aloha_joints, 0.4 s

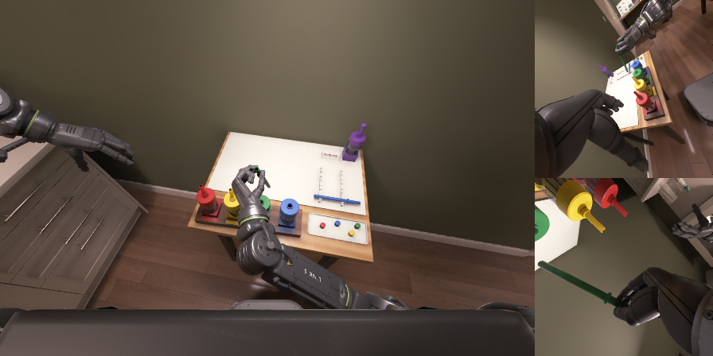R joints 6 9 -62 122 -63 -61 -31, 431 24 1144, 89 -45 0, 45 89 -1, 6, tips 12 30 104, 17 49 106, 4 48 104, -8 33 56, -18 33 50. L joints -49 98 42 95 130 -68 -74, 437 391 1168, 0 1 -100, -26 97 0, 81, tips 13 10 103, 18 -89 104, 3 -90 105, -11 -90 102, -24 -88 86. Torso joints 899. Base. Head 0 55. Camera 125 2 1558, 57 0 -82, 0 -100 0
[-0.856, 1.715, 0.731, 1.664, 2.267, -1.186, -1.283, 1.00, 0.013, 0.010, 0.103, 0.018, -0.089, 0.104, 0.003, -0.090, 0.105, -0.011, -0.090, 0.102, -0.024, -0.088, 0.086, 0.109, 0.159, -1.086, 2.129, -1.098, -1.063, -0.543, 0.07, 0.012, 0.030, 0.104, 0.017, 0.049, 0.106, 0.004, 0.048, 0.104, -0.008, 0.033, 0.056, -0.018, 0.033, 0.050, 0.899, 0.000, 0.000, 0.000, 0.000, 0.960]

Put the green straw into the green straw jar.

[-0.856, 1.715, 0.731, 1.665, 2.267, -1.186, -1.283, 1.00, 0.013, 0.010, 0.103, 0.018, -0.089, 0.104, 0.003, -0.090, 0.105, -0.011, -0.090, 0.102, -0.024, -0.088, 0.086, 0.118, 0.143, -1.015, 2.228, -0.810, -1.127, -0.650, 0.00, 0.013, 0.039, 0.100, 0.017, 0.042, 0.104, 0.004, 0.042, 0.102, -0.008, 0.033, 0.056, -0.017, 0.033, 0.050, 0.899, 0.000, 0.000, 0.000, 0.001, 0.960]
